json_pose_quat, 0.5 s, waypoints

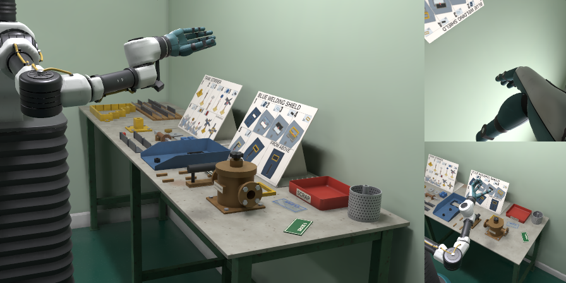R 537 -369 492, 89 -39 24, 41 91 -7, 96, tips 15 -12 123, 21 106 124, 4 106 125, -13 107 122, -28 104 102. Base. Camera -63 -1776 577, 38 89 -24, 92 -39 2
{"arm": {"position": [0.537, -0.369, 0.492], "rotation": [0.765, 0.105, 0.608, -0.186], "gripper": 0.096, "thumb": [0.015, -0.012, 0.123], "index": [0.021, 0.106, 0.124], "middle": [0.004, 0.106, 0.125], "ring": [-0.013, 0.107, 0.122], "little": [-0.028, 0.104, 0.102]}, "base": [0.000, 0.000, 0.000]}

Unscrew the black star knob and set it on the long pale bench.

{"arm": {"position": [0.540, -0.423, 0.402], "rotation": [0.553, 0.508, 0.657, 0.075]}, "base": [0.001, 0.000, 0.001]}
